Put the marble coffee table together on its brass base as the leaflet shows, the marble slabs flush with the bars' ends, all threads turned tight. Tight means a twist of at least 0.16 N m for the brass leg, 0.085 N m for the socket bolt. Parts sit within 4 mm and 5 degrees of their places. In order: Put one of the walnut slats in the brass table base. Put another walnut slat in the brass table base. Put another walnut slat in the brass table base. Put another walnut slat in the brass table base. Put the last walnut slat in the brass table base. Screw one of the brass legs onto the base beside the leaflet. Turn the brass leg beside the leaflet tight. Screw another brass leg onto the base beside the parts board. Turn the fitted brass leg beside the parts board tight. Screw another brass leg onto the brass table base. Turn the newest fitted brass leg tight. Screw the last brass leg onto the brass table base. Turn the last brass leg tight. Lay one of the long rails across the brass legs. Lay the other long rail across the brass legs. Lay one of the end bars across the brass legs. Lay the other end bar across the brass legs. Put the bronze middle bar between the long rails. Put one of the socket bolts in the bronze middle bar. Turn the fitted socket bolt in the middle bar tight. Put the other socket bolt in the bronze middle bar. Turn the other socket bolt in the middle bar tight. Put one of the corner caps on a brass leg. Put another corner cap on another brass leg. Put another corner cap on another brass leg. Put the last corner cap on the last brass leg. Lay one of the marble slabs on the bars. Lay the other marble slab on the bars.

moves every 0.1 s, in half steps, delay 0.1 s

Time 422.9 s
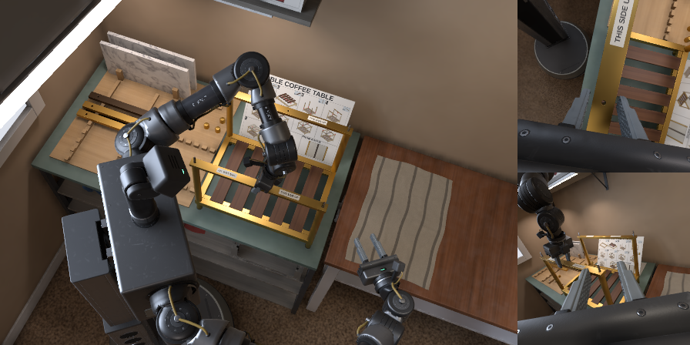C561 R594845389472514595596501529039e559814284 L519880448470595510534501594041e510780484

L505472497
L505450497
L503430499e475444492
L501428498e473444492
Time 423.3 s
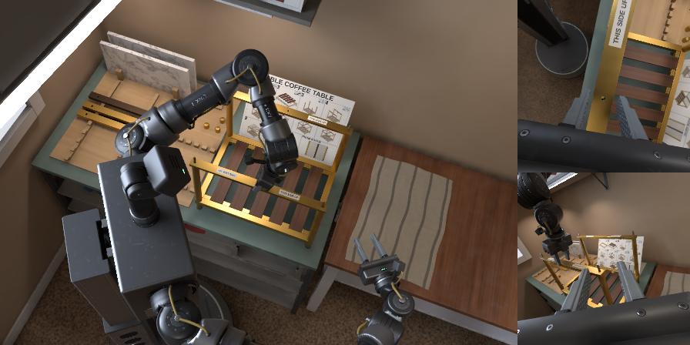C561 R594845389472514595596501529039e559814284 L520875448470595510534501594041e509777484

L498438499
L498460499
L500480500
hold
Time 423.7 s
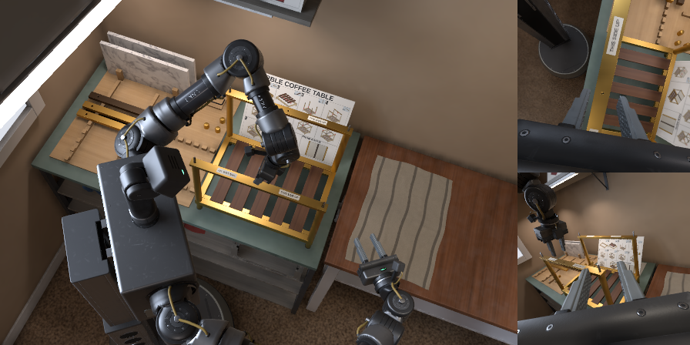C561 R594844389472514595596501529039e559814284 L519863447471595510534501594041e504767484

hold
hold
hold
hold
L499502502
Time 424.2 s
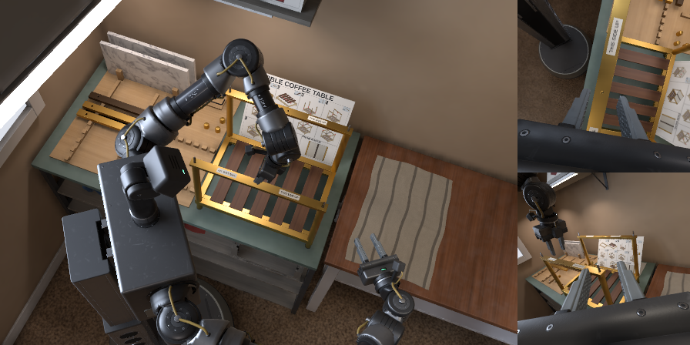C561 R594845389472514595596501529039e559814284 L520862447470595510534501594041e504767483

L499502504
hold
hold
hold
L498498499
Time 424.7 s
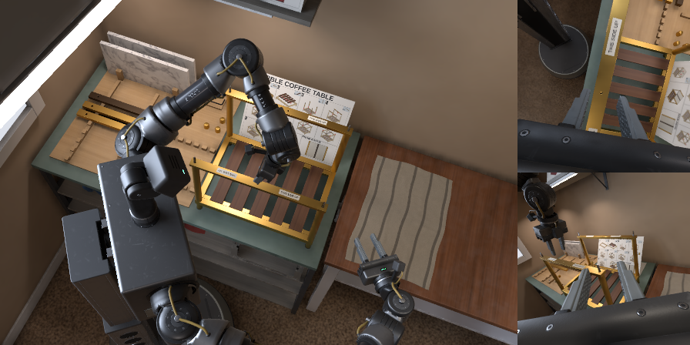C561 R594845389472514595596501529039e559814284 L519863448470595510534501594041e504767484

R500490500e501484503 L500488500e501488498
R500472500e501468503 L500472500e501472496
R500456500e500456500 L500458500e501458498
R498452499e499454497 L498454499e501456498
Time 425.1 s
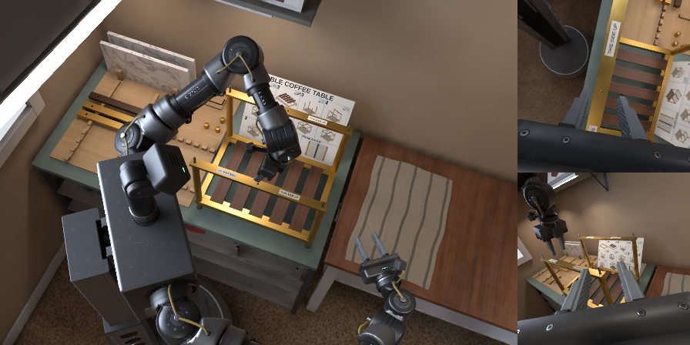C561 R594841389472514595596501529039e559811284 L520859448470595510534501594041e504764483

R498458499e500456500 L498458499e503458499
R498474499 L498474499e503472499
hold
R502500501
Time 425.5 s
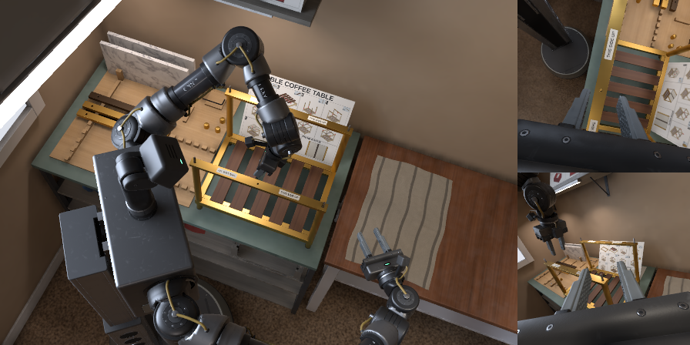C561 R594834389472514595596501529039e559803284 L519852448470595510534501594041e504756483

hold
hold
hold
L481500509492494504497
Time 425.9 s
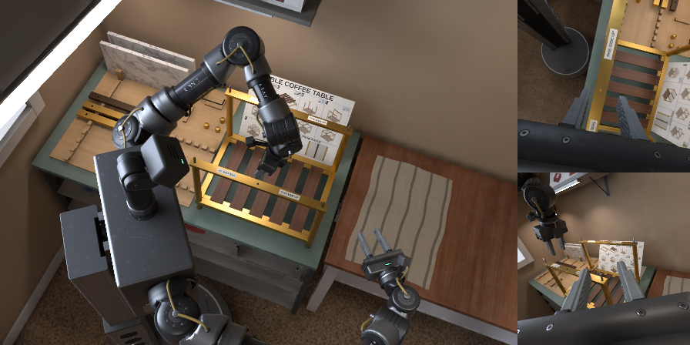C561 R594834389472514595596501529039e559803284 L519852448470595510534501594041e504756483

L459502519484490510500
L434502530474484515500
L419500538467482517500
L407498542462478520500
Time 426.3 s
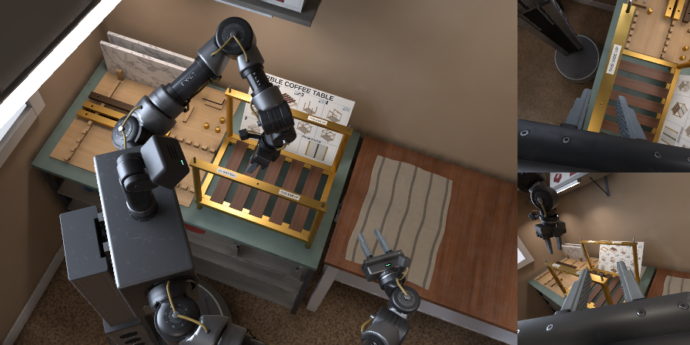C561 R595834388472513595596501529039e559803284 L510852451463593496526515595038e499759494

L405498542464478520500
L402498539464478520500e391548602
L401498536464478520500
L401502534464480520500
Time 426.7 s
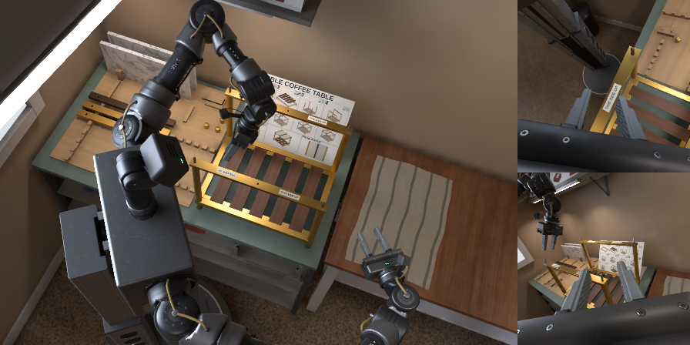C561 R594834389471514595596501529039e559802284 L488852461454581463506544590038e472771523

L399508536467480519500
L396518533470482516500e373580559
L397528529475484513500
L399540523480488511500
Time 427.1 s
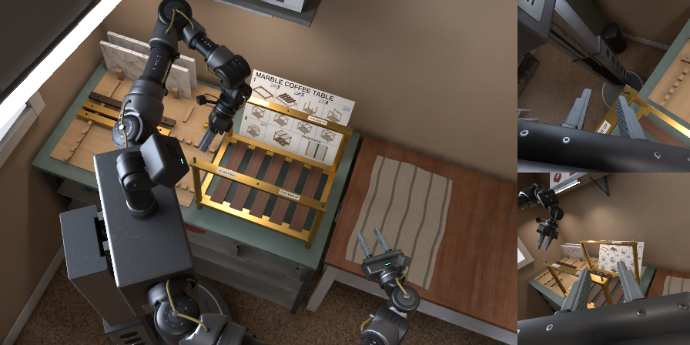C561 R594834389472514595596501529039e559803284 L471854467452567443490561579038e453782533

L404550518486490506500
L412562515491494503500
L420570515494498500500
R500500500 L429582520498502499500
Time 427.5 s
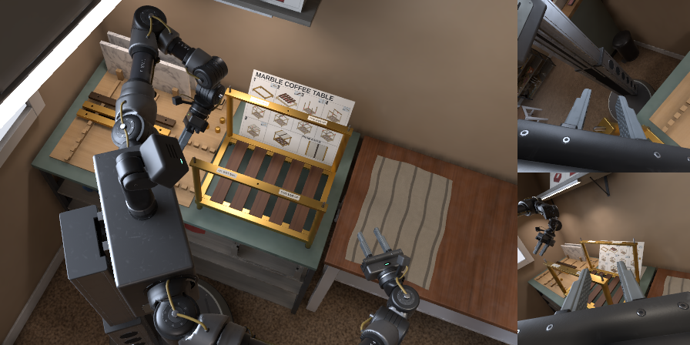C561 R594834389472514595596501529039e559803284 L450867471454558433483568571038e429798538

L437590527499504497500e470544497
L447594536501506496500
L453596542504506495500
L462594549506506494500
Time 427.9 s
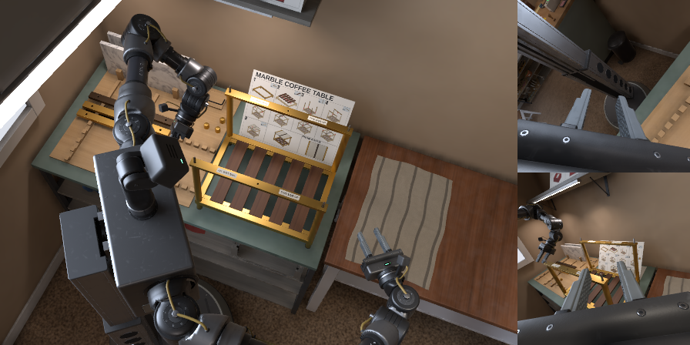C561 R594834389472514595596501529039e559803284 L439884477453558434486569571038e425804537

L464592554507508492500e503532499
L465590560509508492500
L463588564509506490500
L462584570510506488500e494526498
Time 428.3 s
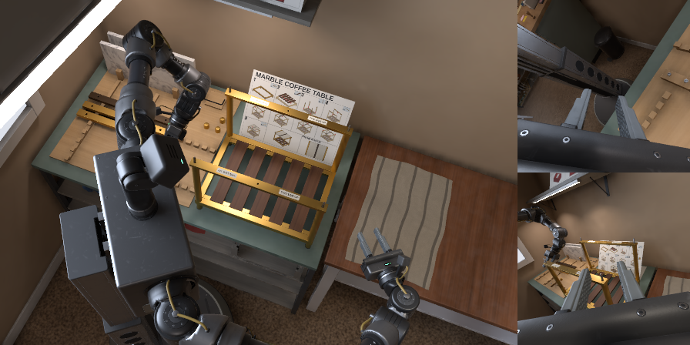C561 R594834389472514595596501529039e559803284 L431905490453564439494566574038e426811537

L459582573512506489500e490526497
L457578577512506489500e487526496
L457574577512506487500e490522497
L455570578513506485500e487518496
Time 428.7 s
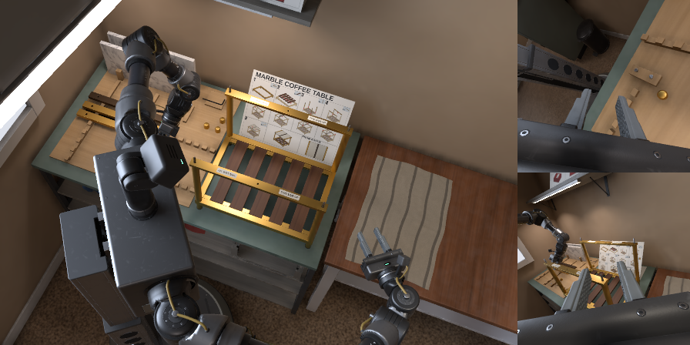C561 R594834389472514595596501529039e559803284 L423919503455570444501562578038e424815537

L452568579515506484500
L448566580517506484500
L445562582518506483500
L441556582519506481500
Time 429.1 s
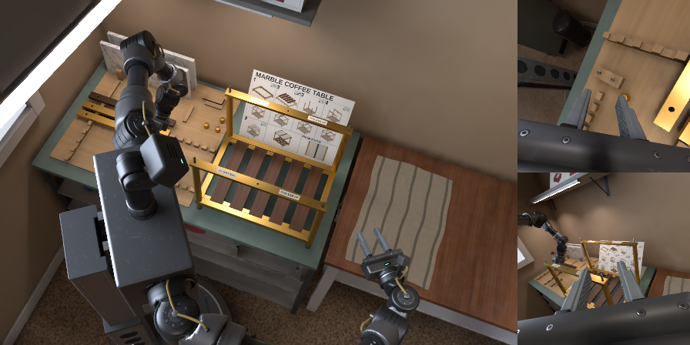C561 R594834389472514595596501529039e559802284 L414933519461580453510554584038e422819536

L437548583519506479500
L432542584524508476500
L427534580527508473500
L424520575530506472500
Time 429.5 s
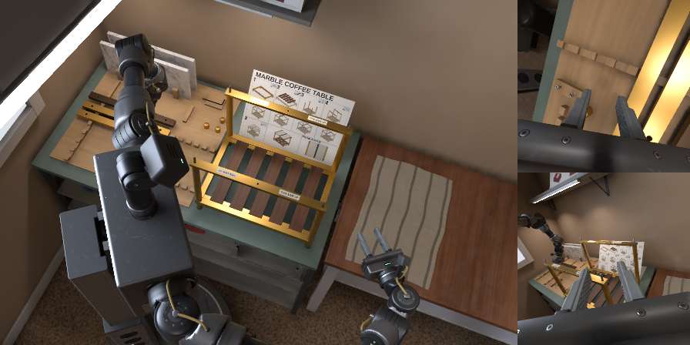C561 R594834389471514595596501529039e559802284 L400943536472590467522539589038e417821535

L424508571533506468500
L427490561535508469500
L432480550534508471500
L451494537526504477500
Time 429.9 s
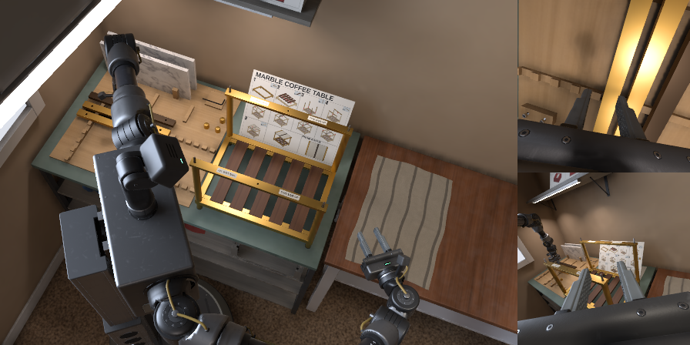C561 R594834389471514595596501529039e559802284 L385944550490599489533514594038e407817533

L470514522515502484500e486534490
L489518509507500492500
L493508502
hold
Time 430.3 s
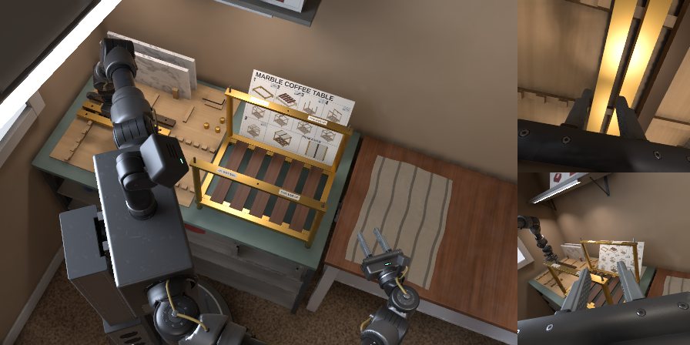C561 R594834389472514595596501529039e559802284 L379945555500600499535501594038e404821532

hold
hold
L500500500
L500504500
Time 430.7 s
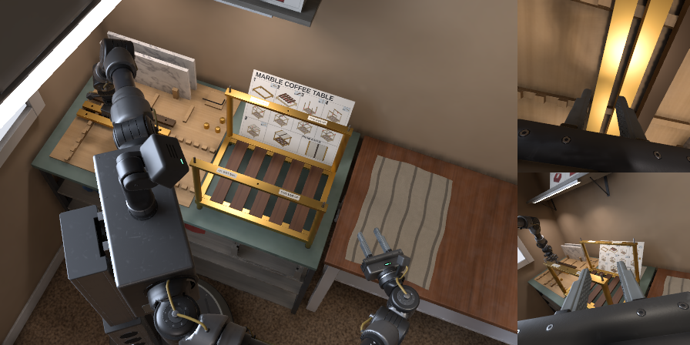C561 R594834389472514595596501529039e559802284 L379945554500600499535501594038e404821531

L500518500
L500536500503500499500
L503552499
L501560498502502501500
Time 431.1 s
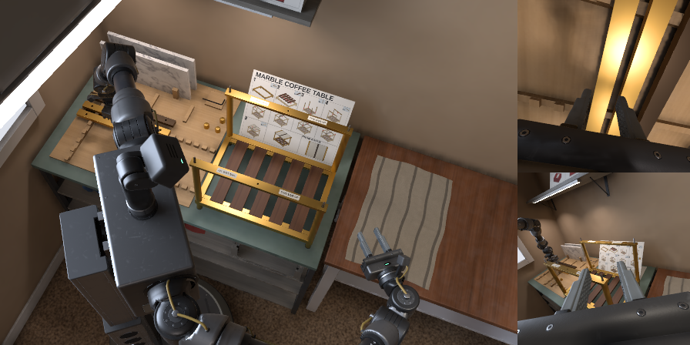C561 R594834389472514595596501529039e559802284 L380950554500600500535500594038e404825531

L500554500
L500538500
L500520500
hold
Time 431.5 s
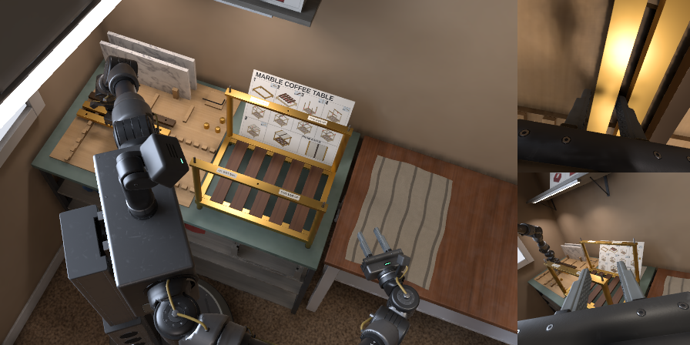C561 R594834389472514595596501529039e559802284 L380960554500600500535500594038e404838526

hold
L500498500501500498462
hold
L500500500500500500500
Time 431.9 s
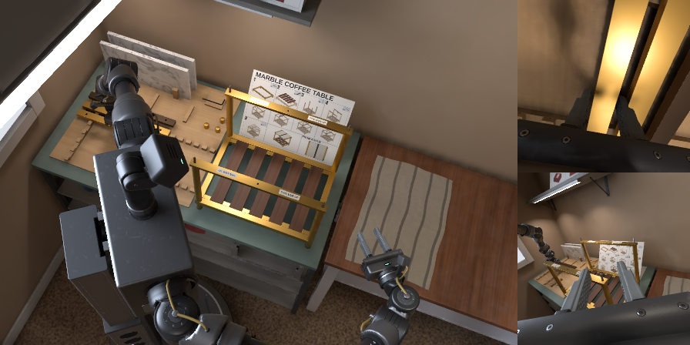C561 R594834389472514595596501529039e559802284 L380960554501600500535500594032e404838526

hold
hold
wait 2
L500474500
L504446501
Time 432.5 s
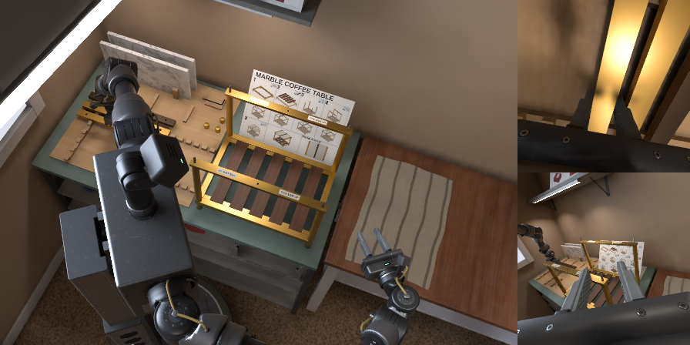C561 R594834389472514595596501529039e559803284 L380959554501600500535500594030e404837527

L519420514499500502500
L539416523496500501500
L568442538494500500500
L590476549491500501500
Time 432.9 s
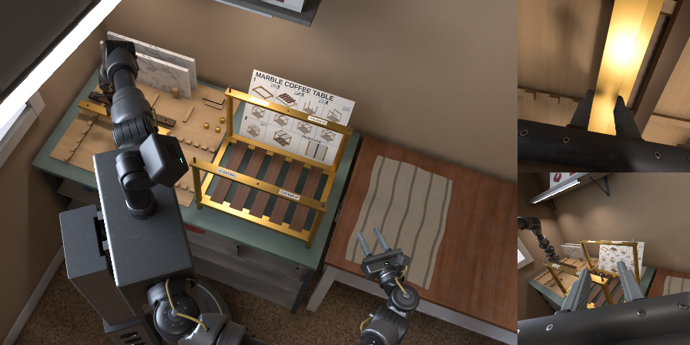C561 R594834389472514595596501529039e559802284 L387945558499600498536502593030e405820532

L605494552489500501500
L605490552491498501500
L606480543494498500500
L610472536494500498500
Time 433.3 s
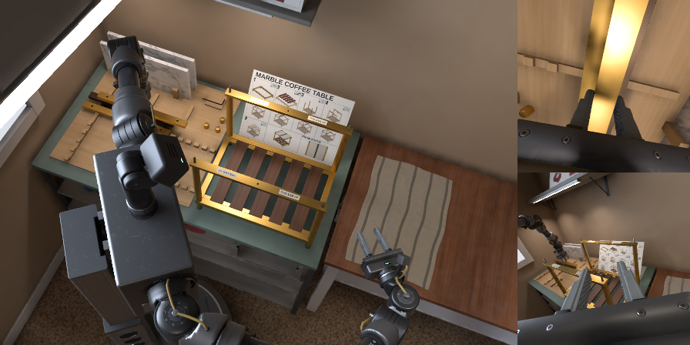C561 R594834390472514595596501529039e559802284 L405944567498600492535508593030e410821533

L608460529
L608456523497500497500
L607448520e541482511
L604446515499500496500e538478512
